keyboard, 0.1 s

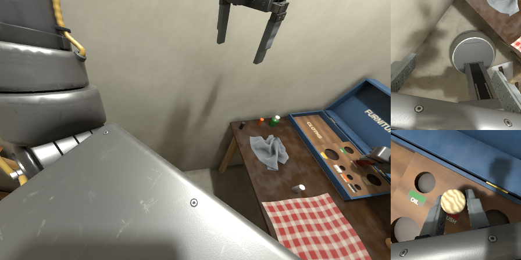R 728 519 207, 34 87 36, 74 0 -68, 29. L 101 136 333, 0 100 0, 58 0 -82, 110. Head 35 55. Camera 589, 0 82 57, 100 0 0

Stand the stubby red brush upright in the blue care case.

R> f2 x5
